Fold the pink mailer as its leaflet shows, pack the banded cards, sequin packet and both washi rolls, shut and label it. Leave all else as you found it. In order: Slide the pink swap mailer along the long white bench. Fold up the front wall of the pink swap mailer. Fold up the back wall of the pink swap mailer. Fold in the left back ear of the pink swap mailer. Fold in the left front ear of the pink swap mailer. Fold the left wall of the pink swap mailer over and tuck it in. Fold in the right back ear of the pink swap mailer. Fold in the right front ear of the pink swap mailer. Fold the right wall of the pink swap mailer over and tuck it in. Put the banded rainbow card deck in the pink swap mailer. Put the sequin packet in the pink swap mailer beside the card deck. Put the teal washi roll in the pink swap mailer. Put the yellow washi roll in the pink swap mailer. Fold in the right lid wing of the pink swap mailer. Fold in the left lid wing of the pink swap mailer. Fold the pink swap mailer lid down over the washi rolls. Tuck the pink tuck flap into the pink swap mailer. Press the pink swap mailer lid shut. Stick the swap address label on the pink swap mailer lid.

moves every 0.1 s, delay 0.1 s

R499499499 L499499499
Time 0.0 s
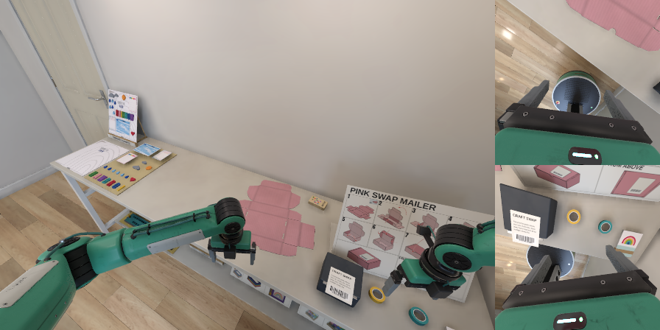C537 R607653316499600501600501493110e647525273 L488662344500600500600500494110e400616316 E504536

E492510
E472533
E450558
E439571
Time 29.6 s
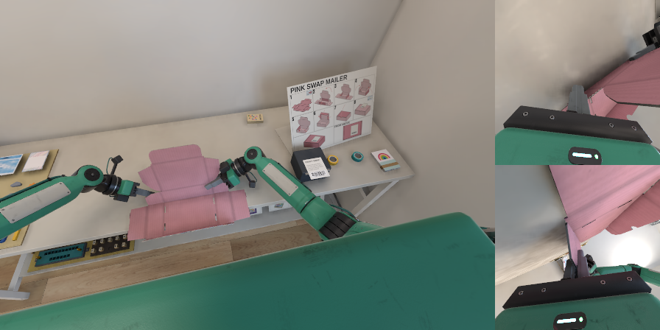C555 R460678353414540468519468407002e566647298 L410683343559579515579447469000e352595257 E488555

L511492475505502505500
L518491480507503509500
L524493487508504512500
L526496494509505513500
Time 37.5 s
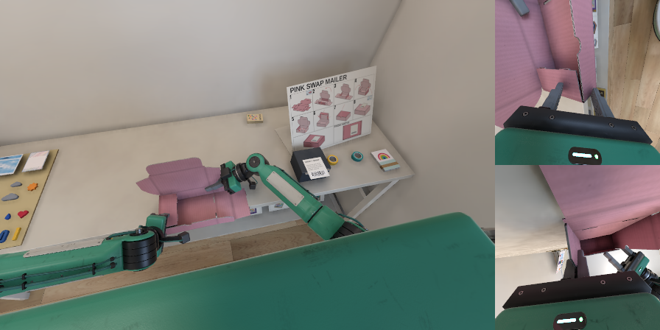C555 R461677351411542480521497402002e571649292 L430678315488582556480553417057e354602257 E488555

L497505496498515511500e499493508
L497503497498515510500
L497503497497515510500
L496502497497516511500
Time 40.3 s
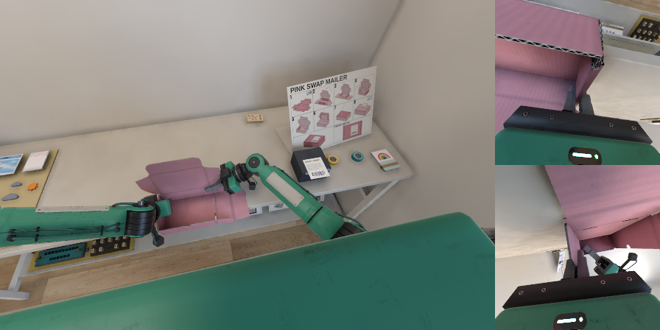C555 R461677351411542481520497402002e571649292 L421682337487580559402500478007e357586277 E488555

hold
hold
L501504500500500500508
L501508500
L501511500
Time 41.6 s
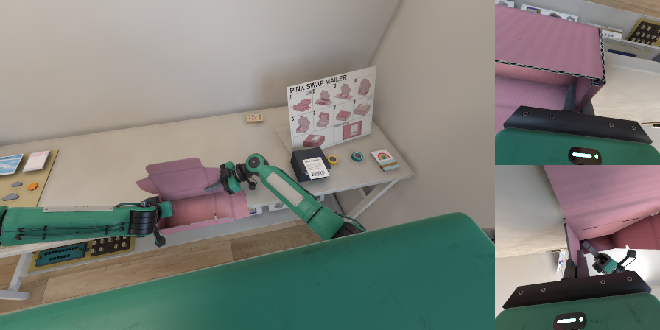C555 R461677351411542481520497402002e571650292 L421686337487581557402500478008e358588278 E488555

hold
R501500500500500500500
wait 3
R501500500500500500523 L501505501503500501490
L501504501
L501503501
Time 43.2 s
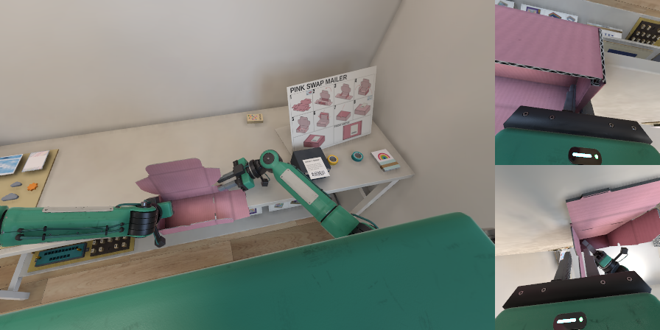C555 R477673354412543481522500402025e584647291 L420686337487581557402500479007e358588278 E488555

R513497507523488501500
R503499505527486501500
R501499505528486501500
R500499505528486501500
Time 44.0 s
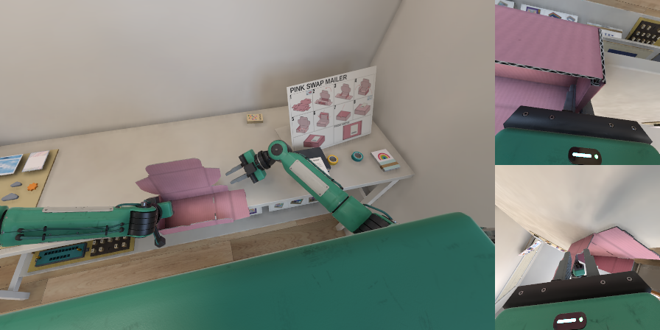C555 R482672359417554485552564443025e588644296 L421686337487581557402500479007e358588278 E488555

R500499504522489501500
R500499503515492501500
R501500502509496500500
hold
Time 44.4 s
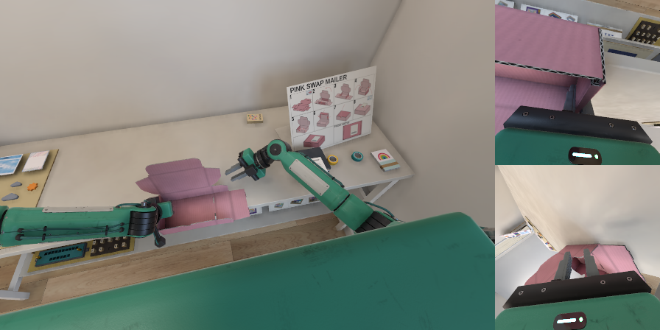C555 R482672361418557489557577470025e589643297 L421686337487581557402500479007e358588278 E488555

hold
hold
hold
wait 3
R498505499508497501475
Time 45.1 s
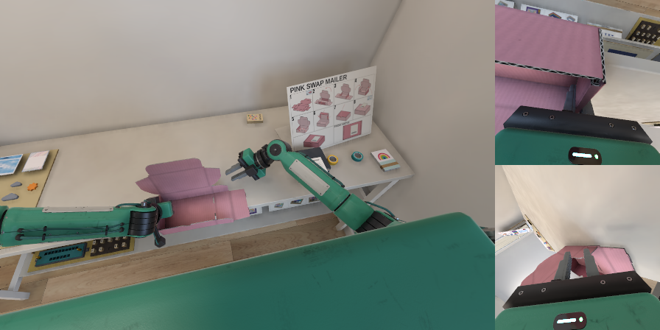C555 R482672361419557490557577472025e589643297 L421686337487581557402500479007e358588278 E488555

R496511499516495501500
R496515498519494501500
R496514499519494501500
R495513498518495500500
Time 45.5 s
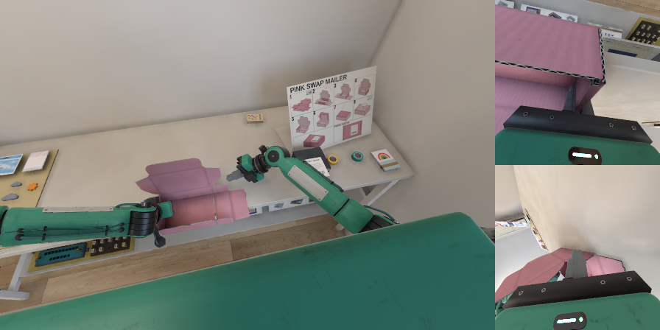C555 R481678361418557498557582498000e589645294 L421686337487581557402500479007e358588278 E488555

R493512496517496500500
R488508492512497500500
R486503489506499500500
R491500484504502498500
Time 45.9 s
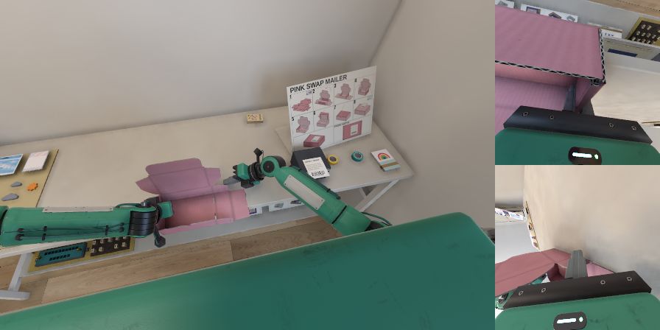C555 R476681358418557505557581515000e588646291 L421686337487581557402500479007e358588278 E488555

R498500478505503496500
R499499473506505495500
R495499471508507494500
R486499473509508494500
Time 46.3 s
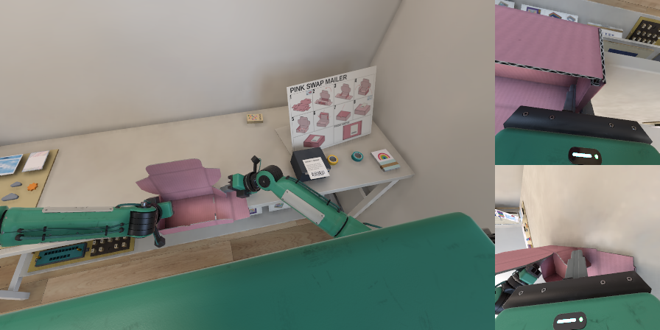C555 R474681348423562516564575517000e589649281 L421686337488581557402500480007e358588278 E488555

R477499479510508493500
R472499488510508493500
R472499498510508493500
R473500507509507493500
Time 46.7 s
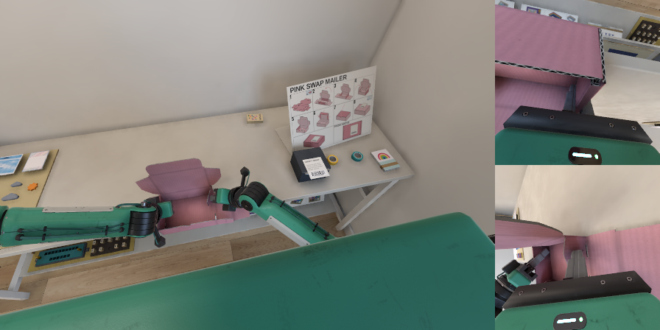C555 R464681343433566534573565519000e576655270 L421686337487581557402500479007e358588278 E488555

R476500512508507493500
R485499510
R495499503502502499500
hold
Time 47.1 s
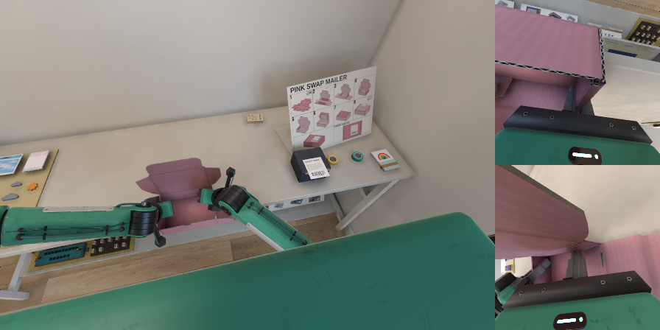C555 R458681346439567543579559519000e566656268 L421686337487581557402500478007e358588278 E488555

R501500500
hold
R502498499499499500500
R509487493496496499500
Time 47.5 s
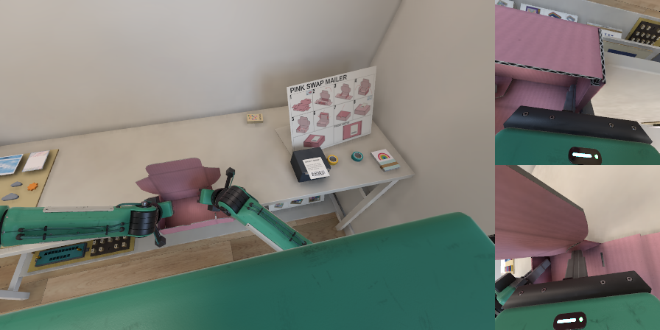C555 R458681346439567543578559519000e566656269 L421686337487581557402500478007e358588278 E488555

R517477486492492499500
R522474482489490499500
R525476481488489498500
R526483476488490498500
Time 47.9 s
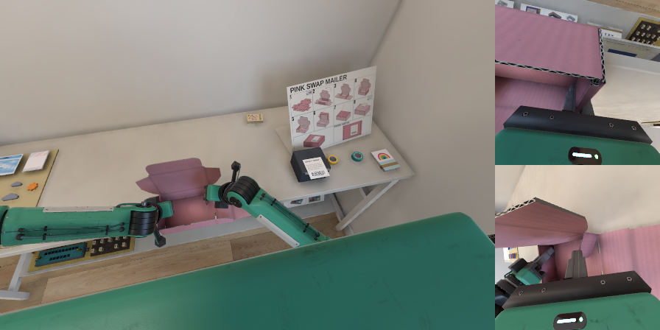C555 R466671339436573525577560521000e575654275 L421686337487581557402500478007e358588278 E488555

R526491470488491498500
R529496461487492498500
R531499455487492498500
R528503459488492498500
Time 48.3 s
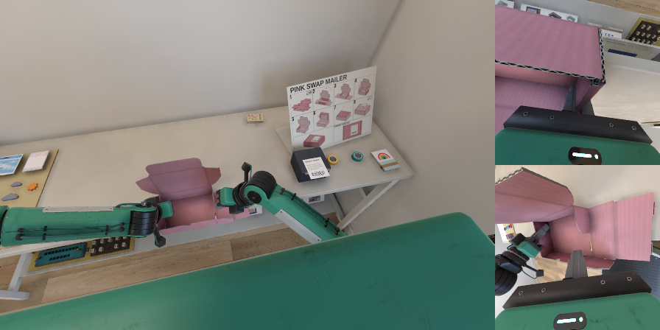C555 R478669324437577505577561519000e587652273 L421686337487581557402500479007e358588278 E488555

R522508467490493498500
R511518481493496499500
R501527494
R498525504
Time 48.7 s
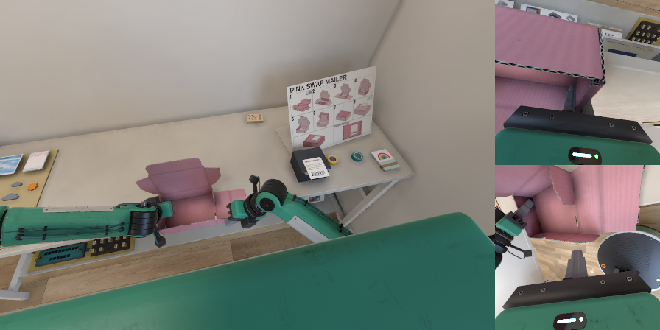C555 R483676316438578493576562518000e593651269 L421686337487581557402500479007e358588278 E488555

R498518509
R498509516
R497502523
R492499525
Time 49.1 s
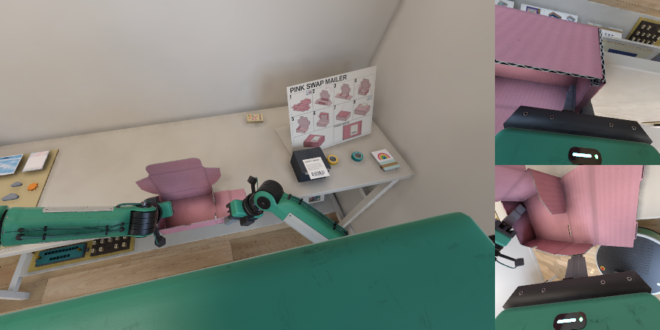C555 R481681322438578492576562518000e590651273 L420686337487581557402500478007e358588278 E488555

R485499523
R477499516
R472499507
R472499497
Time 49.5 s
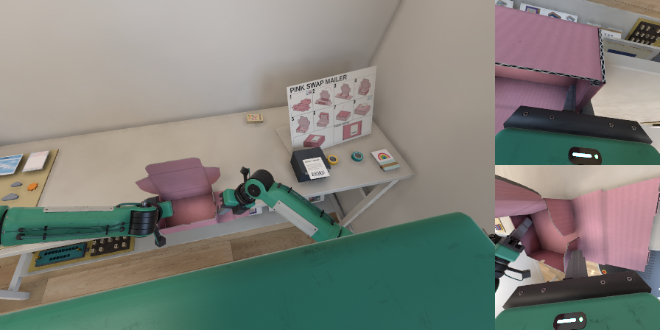C555 R472681329438578492576562518000e581652279 L420686337487581557402500478007e358588278 E488555

R476499489
R480499482500500500500
R484500479
R492500485
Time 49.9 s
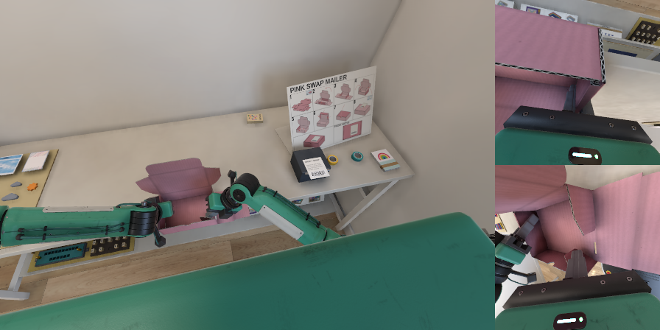C555 R463681323438578492577562518000e574654277 L421686337487581557402500479007e358588278 E488555

hold
R500500498
hold
hold
hold
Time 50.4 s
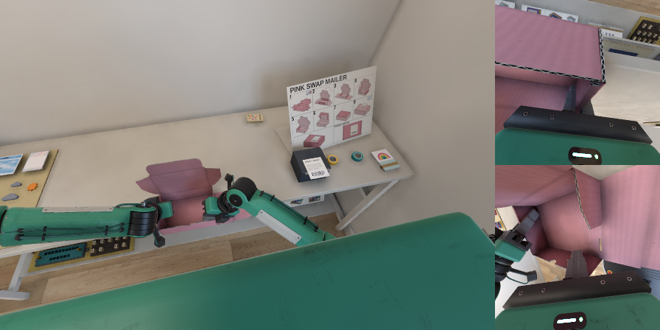C555 R463681322438578493576562518000e574654277 L421686337488581557402500480007e358588278 E488555

hold
R501498500501500500500
R505488508505501500500
R510478516510503500500
R514477515512504500500
R518482508512504499500
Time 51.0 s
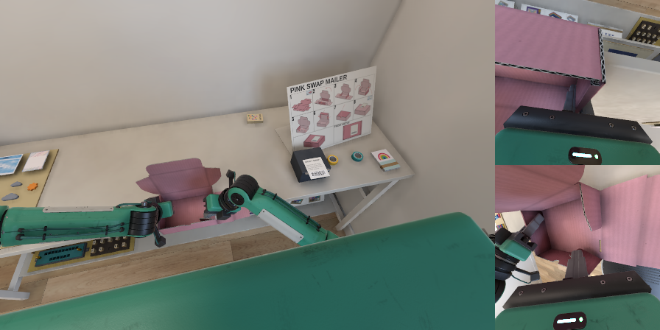C555 R465675326438579502577560522000e577653277 L421686337487581557402500479007e358588278 E488555

R524487502514505498500
R528490498516506497500
R531497494517506494500
R532503491516506492500
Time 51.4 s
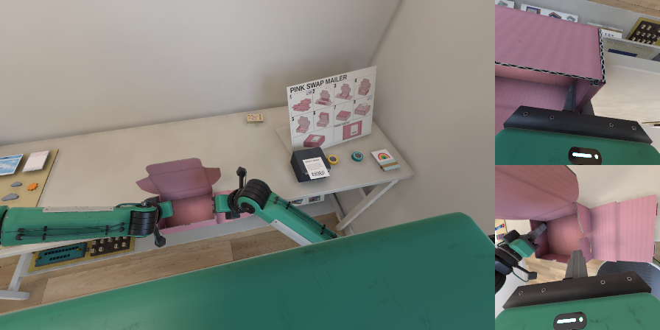C555 R476670327442578524581551528000e587653269 L421686337487581557402500479007e358588278 E488555

R532507490515506492500
R532508489515506491500
R532509490515506491500
R530510491515506490500
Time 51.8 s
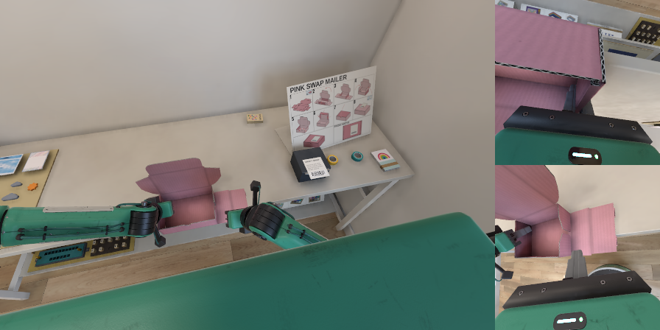C555 R489673323456577546589534530000e596651256 L421686337487581557402500479007e358588278 E488555

R527514494513506488500
R524518496511507487500e503498480
R521521499510507486500
R518522501509506486500
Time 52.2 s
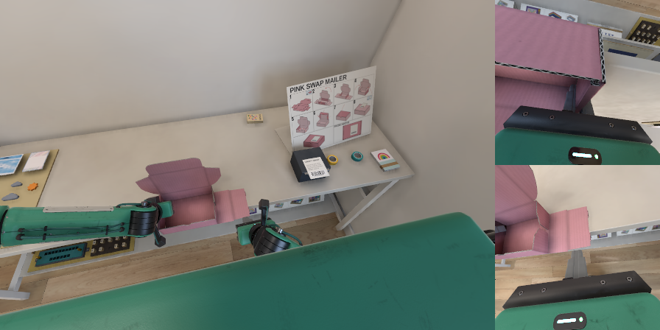C555 R501680321474573563596512526000e599650247 L421686337487581557402500479007e358588278 E488555

R511513501505504491500
hold
R501500499
hold
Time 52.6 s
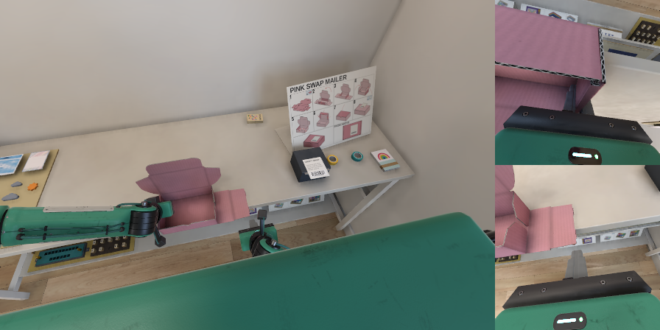C555 R505685321485571569598500521000e597650244 L421686337487581557402500479007e358588278 E488555

hold
hold
R500517503500500500540
R499533506500500500540
R498528511500500500536
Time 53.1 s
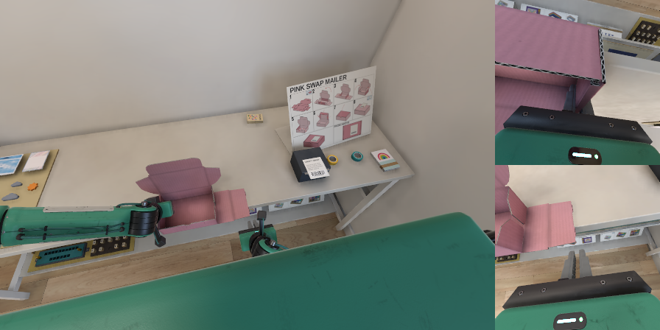C555 R504692322485571569598500521030e596650245 L421686337487581557402500479007e358588278 E488555

R497512515
R497501517e496503515
R497494517e497502516
R498485511500500501500e499501511
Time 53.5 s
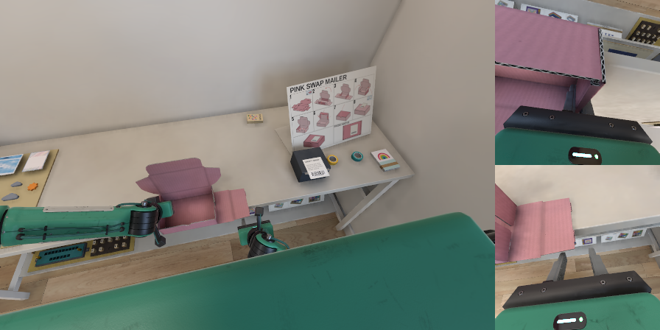C555 R503694329485571569598500521044e594652250 L421686337487581557402500479007e358588278 E488555

R497476505500500504500e501500506
R495470501498500509500e505499503
R491468500497500515500e506498502
R485469500496500518500e503498501
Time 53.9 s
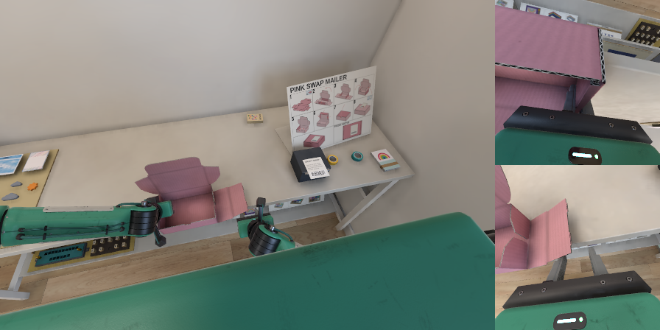C555 R500682331476571567597513521044e596651251 L420686337487581557403500477007e358588278 E488555

R479471499496501519500e498500500
R473473500497501519500
R470477503497500518500
R471484509497500515500
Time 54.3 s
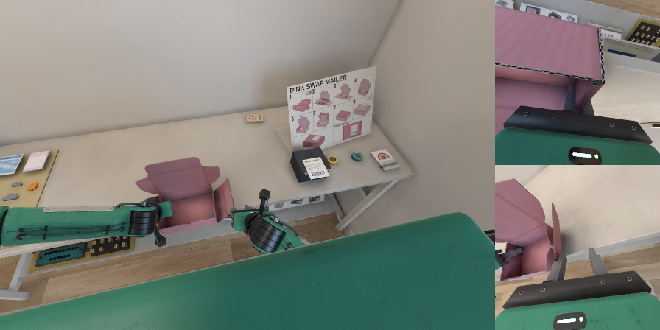C555 R490672331458565563590539520044e593652252 L420686337487581556403501476007e358588278 E488555

R474490517498500511500
R476495523499500509500
R475498525499501508500
R475502521498501507500e478505518
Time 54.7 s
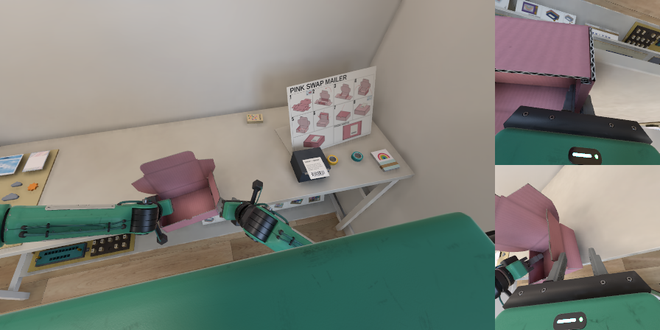C555 R479669338449560561584552519044e585654258 L420686337485582556403500474008e358588279 E488555

R475506512498500506500e481504512
R477509504499500506500e483503504
R478512501499501505500e483503500
R483513501501500499500e483503501
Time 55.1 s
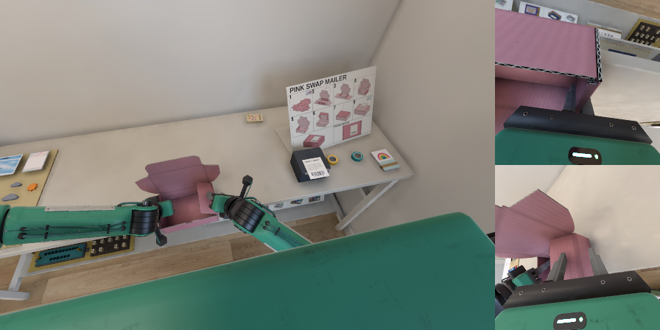C555 R469673342444557560579559517044e577656260 L421686337486581557403500477008e358588278 E488555

R488512502502500493500e482503504
R494510503503500487500
R497509503503500483500
R498508504503500481500
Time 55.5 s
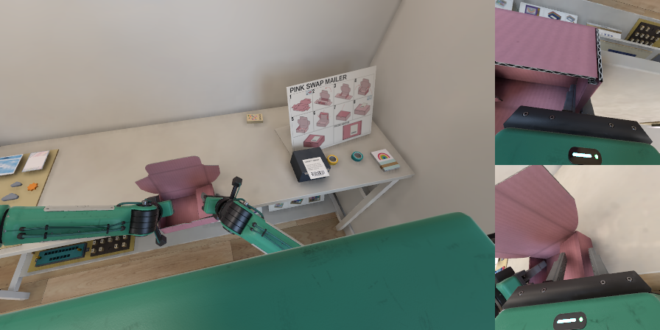C555 R465677343454563563587545519044e570657262 L420686337486581557403500477008e358588278 E488555

R499506504504500481500
R500505504504500481500
R501505504504500481500
R501506504504500481500e482498514
